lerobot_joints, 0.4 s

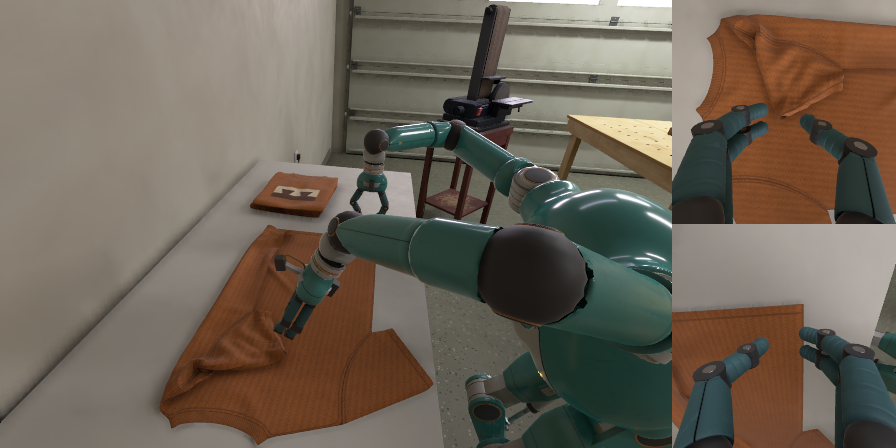R joints 108 88 -71 104 -79 90 42, 507 -323 102, 1 0 -100, -100 0 -1, 33, tips 0 -26 146, 12 24 147, -12 25 147. L joints 145 63 -117 100 -92 55 -19, 636 171 116, 47 2 -88, 5 -100 0, 35, tips 0 27 145, 12 -25 146, -12 -25 146. Torso joints 367. Base. Camera 488 673 622, 10 -87 -49, -99 -14 4
{"right_j1.pos": 107.9, "right_j2.pos": 87.7, "right_j3.pos": -70.7, "right_j4.pos": 104.2, "right_j5.pos": -79.4, "right_j6.pos": 90.3, "right_j7.pos": 42.3, "right_grip.pos": 27, "right_thumb_x.pos": 0.0, "right_thumb_y.pos": -25.7, "right_thumb_z.pos": 145.6, "right_index_x.pos": 11.5, "right_index_y.pos": 24.5, "right_index_z.pos": 146.7, "right_middle_x.pos": -11.5, "right_middle_y.pos": 25.1, "right_middle_z.pos": 146.7, "left_j1.pos": 144.8, "left_j2.pos": 62.6, "left_j3.pos": -117.5, "left_j4.pos": 100.2, "left_j5.pos": -92.1, "left_j6.pos": 55.0, "left_j7.pos": -19.1, "left_grip.pos": 28, "left_thumb_x.pos": 0.0, "left_thumb_y.pos": 26.7, "left_thumb_z.pos": 145.0, "left_index_x.pos": 11.5, "left_index_y.pos": -25.3, "left_index_z.pos": 146.2, "left_middle_x.pos": -11.5, "left_middle_y.pos": -25.3, "left_middle_z.pos": 146.1, "t1.pos": 367.0, "forward.pos": 0.0, "left.pos": 0.0, "turn_left.pos": 0.0}

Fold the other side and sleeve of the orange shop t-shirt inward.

{"right_j1.pos": 107.5, "right_j2.pos": 87.8, "right_j3.pos": -70.9, "right_j4.pos": 104.4, "right_j5.pos": -79.7, "right_j6.pos": 89.8, "right_j7.pos": 42.3, "right_grip.pos": 27, "right_thumb_x.pos": 0.0, "right_thumb_y.pos": -26.5, "right_thumb_z.pos": 145.8, "right_index_x.pos": 11.5, "right_index_y.pos": 24.8, "right_index_z.pos": 146.8, "right_middle_x.pos": -11.5, "right_middle_y.pos": 25.4, "right_middle_z.pos": 146.7, "left_j1.pos": 148.2, "left_j2.pos": 63.7, "left_j3.pos": -119.3, "left_j4.pos": 106.5, "left_j5.pos": -89.7, "left_j6.pos": 58.6, "left_j7.pos": -3.1, "left_grip.pos": 27, "left_thumb_x.pos": 0.0, "left_thumb_y.pos": 27.2, "left_thumb_z.pos": 145.0, "left_index_x.pos": 11.5, "left_index_y.pos": -25.1, "left_index_z.pos": 146.2, "left_middle_x.pos": -11.5, "left_middle_y.pos": -25.1, "left_middle_z.pos": 146.2, "t1.pos": 366.2, "forward.pos": 0.0, "left.pos": 0.0, "turn_left.pos": 0.0}
